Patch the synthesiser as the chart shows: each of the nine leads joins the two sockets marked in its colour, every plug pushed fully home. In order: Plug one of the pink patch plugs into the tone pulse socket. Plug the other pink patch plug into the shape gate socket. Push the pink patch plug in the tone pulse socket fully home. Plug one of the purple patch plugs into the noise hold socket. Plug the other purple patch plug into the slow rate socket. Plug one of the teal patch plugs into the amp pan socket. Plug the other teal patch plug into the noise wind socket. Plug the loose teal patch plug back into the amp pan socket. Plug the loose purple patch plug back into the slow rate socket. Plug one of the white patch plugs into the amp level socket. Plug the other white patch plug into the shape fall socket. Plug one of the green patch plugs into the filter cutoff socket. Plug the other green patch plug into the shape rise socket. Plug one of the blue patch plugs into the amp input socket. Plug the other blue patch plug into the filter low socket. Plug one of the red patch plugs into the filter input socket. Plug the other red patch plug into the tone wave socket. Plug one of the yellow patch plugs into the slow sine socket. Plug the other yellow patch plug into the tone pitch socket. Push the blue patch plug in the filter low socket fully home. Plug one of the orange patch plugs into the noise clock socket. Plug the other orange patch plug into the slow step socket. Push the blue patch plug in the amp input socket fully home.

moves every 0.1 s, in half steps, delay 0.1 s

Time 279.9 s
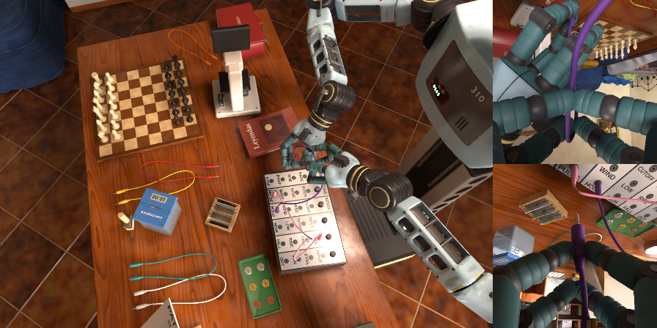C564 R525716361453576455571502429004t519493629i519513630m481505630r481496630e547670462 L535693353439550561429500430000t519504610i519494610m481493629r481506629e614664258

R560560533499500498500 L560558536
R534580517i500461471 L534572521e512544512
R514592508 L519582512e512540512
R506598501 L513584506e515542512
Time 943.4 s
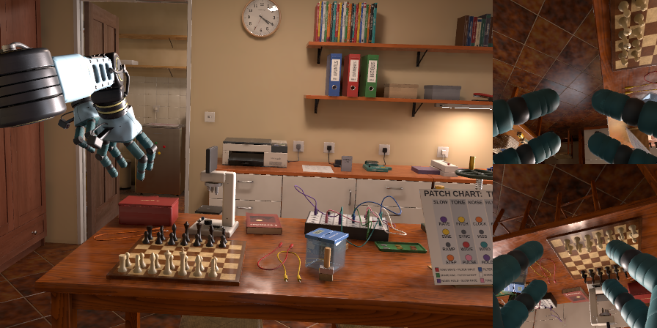C509 R437540501515590542406500534048t519468631i519532631m481532631r481468631e424498403 L405540561542590489527499596020t519518609i519482609m481482609r481518609e318500610

B512494507
B518490510
B524485514
B529482517
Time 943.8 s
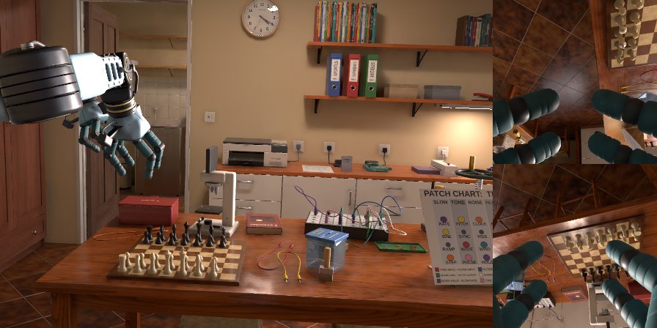C509 R442540504514590541405500532048t519468631i519532631m481532631r481468631e431498405 L409540564543590489525500597020t519518609i519482609m481482609r481518609e321500610

B534480520
B539478522
B544475525
B548472527
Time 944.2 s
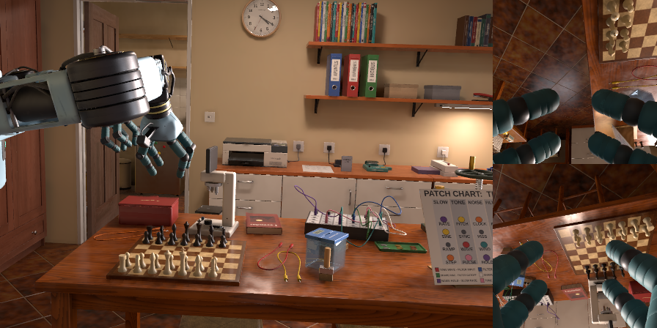C509 R459540510512590542404500526048t519468631i519532631m481532631r481468631e451498410 L422540567543590492519500598020t519518609i519482609m481482609r481518609e331500609

B551470529
B555469531
B557468533
B559466534
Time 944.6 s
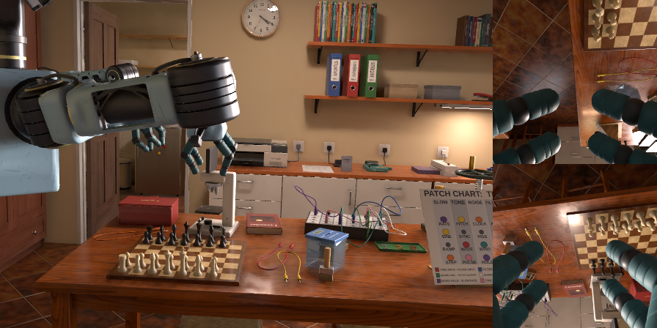C509 R482540521508590543402500518048t519468631i519532631m481532631r481468631e482498420 L440540575544590496511500599020t519518609i519482609m481482609r481518609e344500608

B561465535
B562465535
B562465535
B562465535
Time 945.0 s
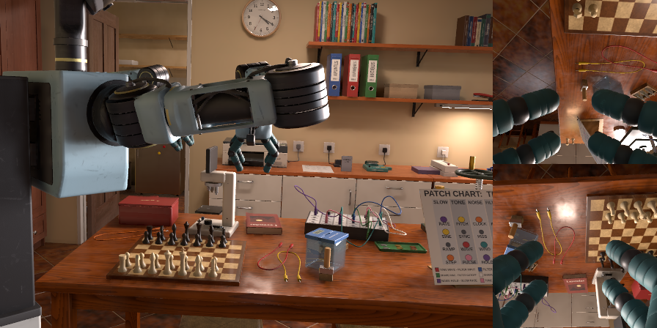C509 R507540537503590544400500507048t519468631i519532631m481532631r481468631e517498436 L460540586544590500500500600020t519518609i519482609m481482609r481518609e361500609

B561466535
B560467534
B558467533
B555468532
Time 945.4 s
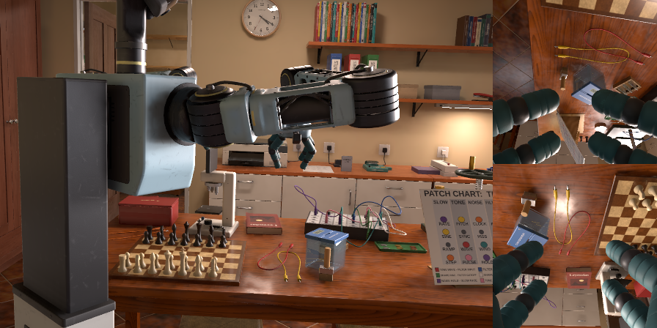C509 R530540555499590544400500497048t519468631i519532631m481532631r481468631e550498456 L478540599543590505490500599020t519518609i519482609m481482609r481518609e377500612

B552470530
B548473527
B544475525
B540477523
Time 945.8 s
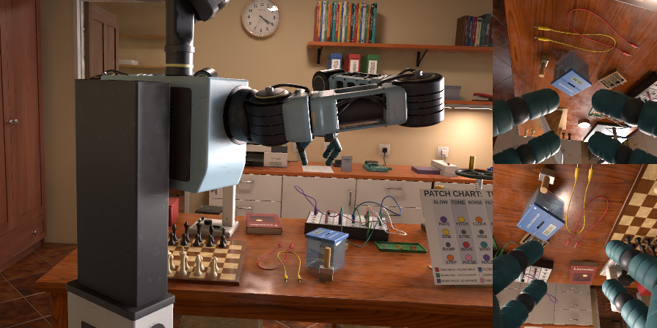C509 R548540572495590544401500489048t519468631i519532631m481532631r481468631e577498475 L492540611543590508482500598020t519518609i519482609m481482609r481518609e391500615

B535479520
B530482517
B525485514
B519489511
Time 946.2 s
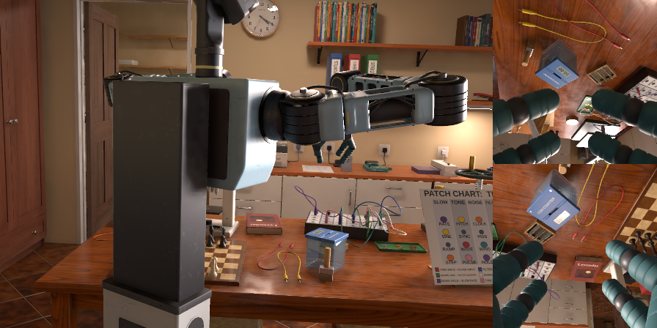C509 R559540584492590543401500483048t519468631i519532631m481532631r481468631e595498490 L501540620542590511476500597020t519518609i519482609m481482609r481518609e401500618

B513492508
B507496505
hold
hold
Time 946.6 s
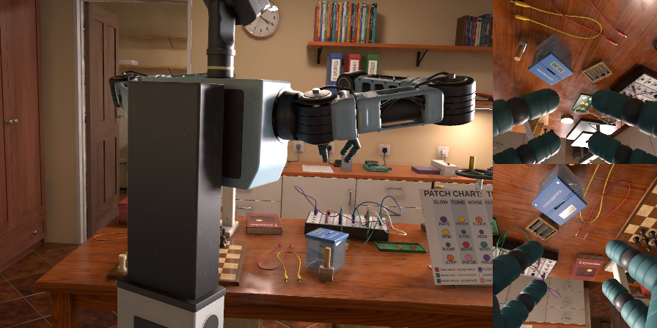C509 R562540588491590543402500481048t519468631i519532631m481532631r481468631e602498497 L504540623542590512474500597020t519518609i519482609m481482609r481518609e404500620

hold
hold
hold
hold
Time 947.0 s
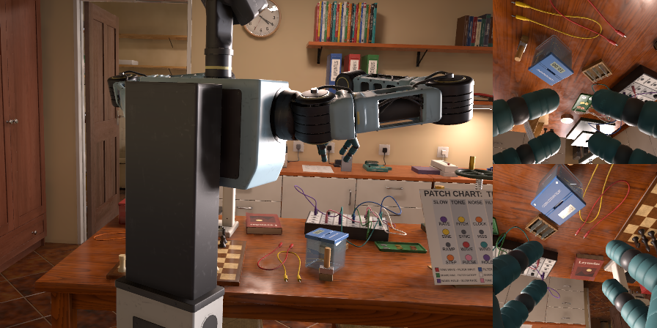C509 R561540588492590543402500481048t519468631i519532631m481532631r481468631e602498497 L503540623542590512474500597020t519518609i519482609m481482609r481518609e404500620

hold
hold
L517536483493486512500
L537576468487470523500
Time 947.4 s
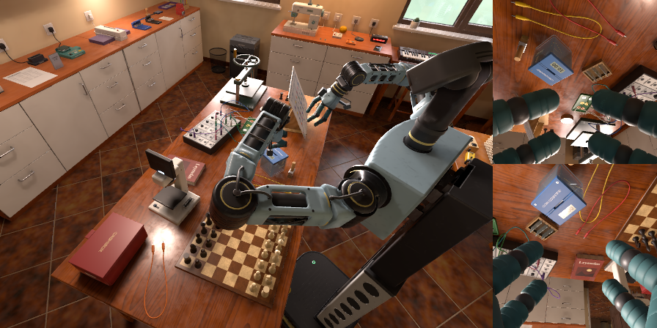C546 R580651466456590505489500401048t519468631i519532631m481532631r481468631e679609477 L530651420501590544400500503020t519518609i519482609m481482609r481518609e503611325

L559606541463460491500
L564614545460456492500
L564614544460454492500
L564616539460456492500e534528639
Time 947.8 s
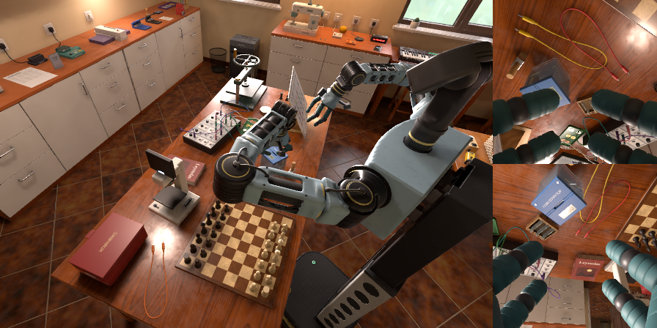C546 R580651466456590505489500401048t519468631i519532631m481532631r481468631e679609477 L539668427499597524402503481020t519518609i519482609m481482609r481518609e503612343

L558618532464460494500
L549620529470466494500
L534626518482476497500
L518632509
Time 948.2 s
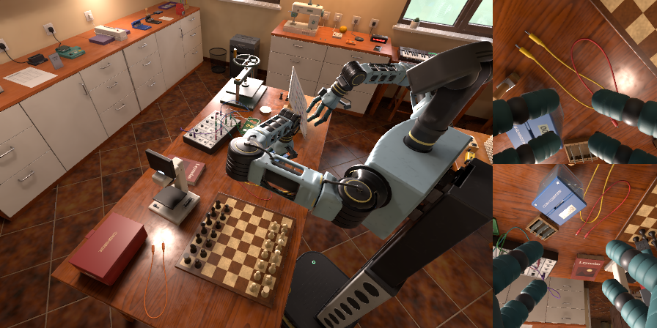C546 R581651466456590505489500401048t519468631i519532631m481532631r481468631e679609477 L548688432499600502409500459020t519518609i519482609m481482609r481518609e509618364

L506636500498494499500
L502634496
L500616496
L499590497
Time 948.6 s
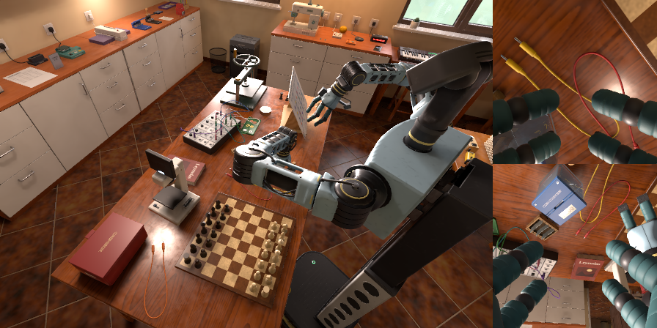C546 R581651466456590505489500401048t519468631i519532631m481532631r481468631e679609477 L549711433500600499411499455020t519518609i519482609m481482609r481518609e513629371

L501554498
hold
L499508497
hold
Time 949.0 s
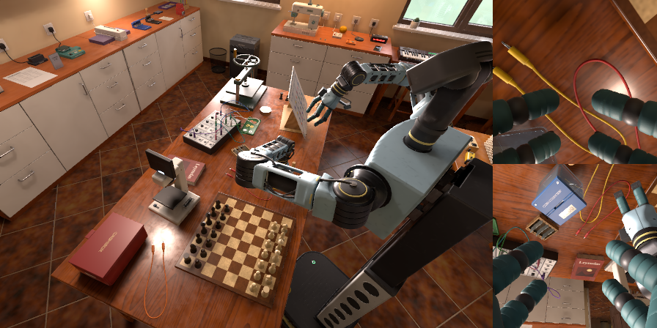C546 R581651466456590505489500401048t519468631i519532631m481532631r481468631e679609477 L549720433500600500411500455020t519518609i519482609m481482609r481518609e515635372

hold
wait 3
L500500496
hold
hold
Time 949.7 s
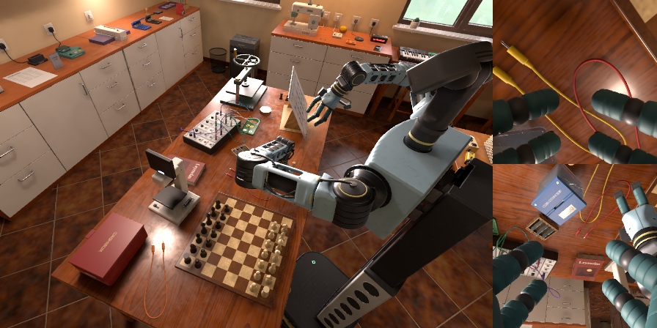C546 R581651466456590505489500401048t519468631i519532631m481532631r481468631e679609477 L549720433500600500411500455020t519518609i519482609m481482609r481518609e515635372

hold
L494532510513502505500
L486568523523504512500e511526505
L484592528529504514500e519540508
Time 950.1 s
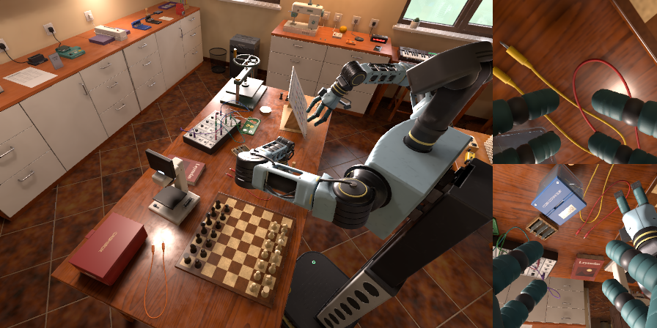C546 R581651466456590505489500401048t519468631i519532631m481532631r481468631e679609477 L549722434499600501411500455020t519518609i519482609m481482609r481518609e515636371

L488594525527504513500e521544506
L493584517520502508500e523544507
L498576506
L500564500
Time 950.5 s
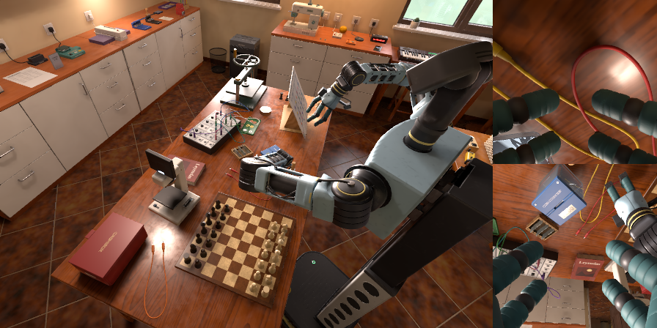C546 R581651466456590505489500401048t519468631i519532631m481532631r481468631e679609477 L546737439492599515410500457020t519518609i519482609m481482609r481518609e519643373

L502556496
L501540498
L499528497
hold
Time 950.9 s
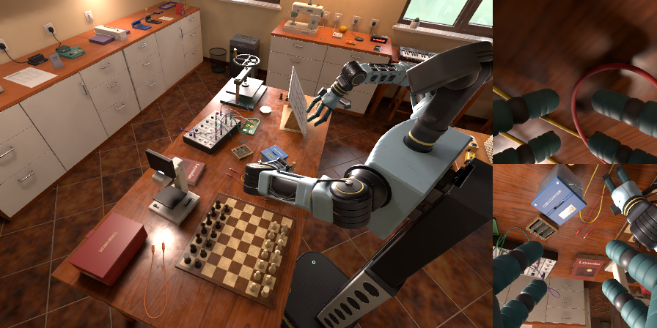C546 R581651466456590505489500401048t519468631i519532631m481532631r481468631e679609477 L546747439492598517410500457020t519518609i519482609m481482609r481518609e522648374

L501506498
hold
hold
Lt500496501i500504501m500505500r500495500
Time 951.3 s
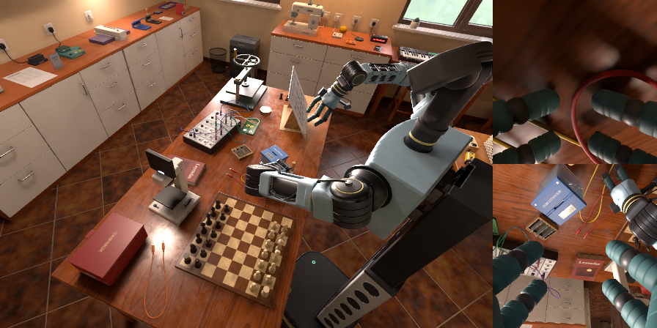C546 R581651466456590505489500401048t519468631i519532631m481532631r481468631e679609477 L546748439492598518410500457020t519518608i519482608m481482609r481518609e523649374

hold
Lt500496501i500504501m500505500r500495500
Lt500495501i500505501m500505500r500495500
Li500505500m500505500r500495500
Lt500495500i500505500m500505500r500495500
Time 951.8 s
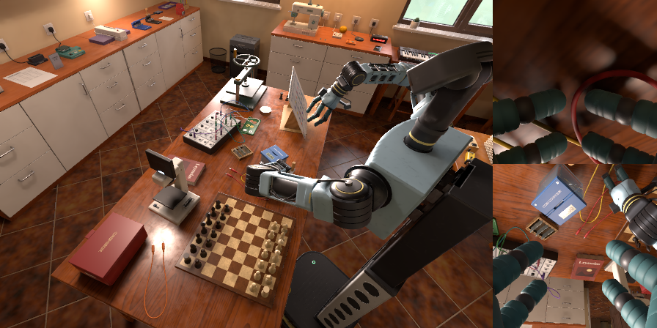C546 R581651466456590505489500401048t519468631i519532631m481532631r481468631e679609477 L546748439492598518410500457010t519513609i519487609m481487609r481512609e523649374

Lt500495500i500505500m500505500r500495500
Lt500496501i500504501m500505500r500495500
Lt500496501i500504501m500505500r500495500
Lt500496501i500504501m500505500r500495500
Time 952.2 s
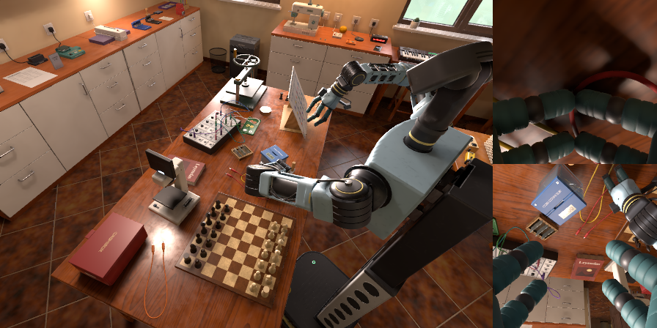C546 R581651466456590505489500401048t519468631i519532631m481532631r481468631e679609477 L546748439492598518410500457000t519507608i519493608m481493609r481507609e523649374

Lt500495500i500505500m500506499r500494499
Lt500495500
Lt500495499i500506499
Lm500506497
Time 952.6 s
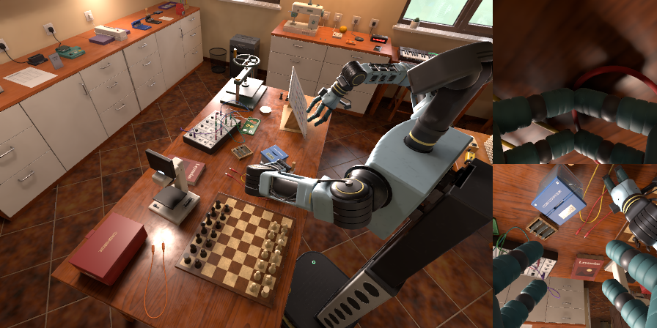C546 R581651466456590505489500401048t519468631i519532631m481532631r481468631e679609477 L546748439492598518410500457000t519505610i519493610m481494612r481506612e523649374

hold
Lt500497497i500504497m500506495r500495495
Lt500495496i500506495m500508493r500492493
hold
hold
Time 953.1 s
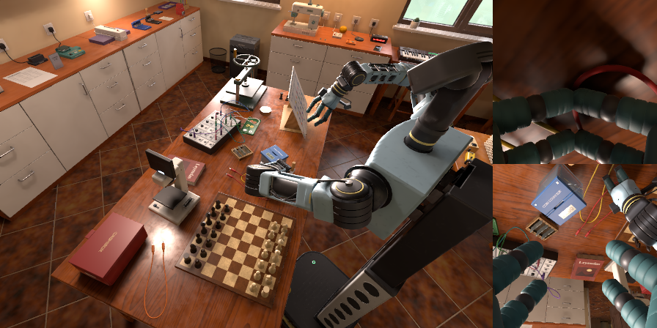C546 R581651466456590505489500401048t519468631i519532631m481532631r481468631e679609477 L546748439492598517410500457000t519504610i519493610m481495612r481506611e523649374

hold
Lr500493495
L499500497t500493495i500511492m500512490r500488490
L499492497t500488490i500517485m500518482r500481482
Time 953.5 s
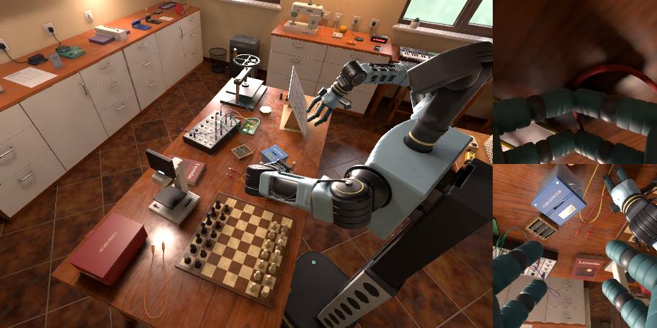C546 R581651466456590505489500401048t519468631i519532631m481532631r481468631e679609477 L546748439492598518410500457000t519504610i519493609m481495611r481505611e523649374

L499484497504500502500t500485486i500522478m500522475r500477475
L501476498509500504500r500478476
L502472496516500509500t500488489i500519483m500520481r500481481e483498478
L502470496523500512500t500490492i500515488m500516486r500485486e480510464
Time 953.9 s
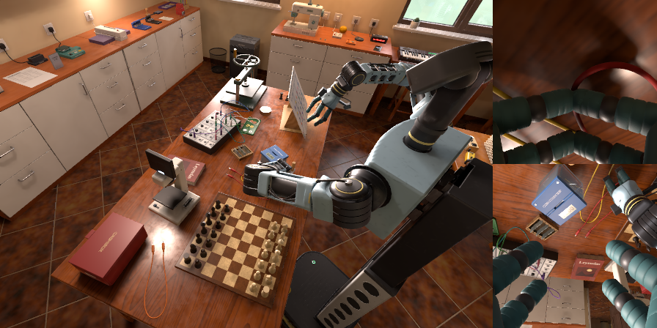C546 R581651466456590505489500401048t519468631i519532631m481532631r481468631e679609477 L546746439491597520410500457000t519504609i519494609m481495611r481504610e521648373

L501476498523500512500t500492494i500512491m500513489r500488490e483516463
L499484497517500507500t500491493i500514489m500515487r500486488
Lt500490491i500516486m500517484r500483485
Li500516487m500516485r500484485
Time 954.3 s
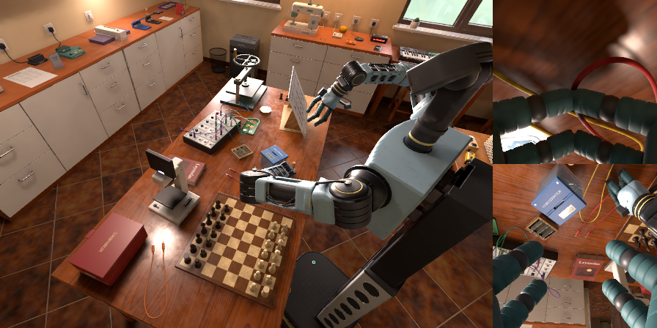C546 R581651466456590505489500401048t519468631i519532631m481532631r481468631e679609477 L546742439485594531410500457000t519504610i519493610m481495611r481505610e519650368

Lt500492494i500512491m500513489r500487490
hold
Lm500507502r500493502
Lm500498505r500503505
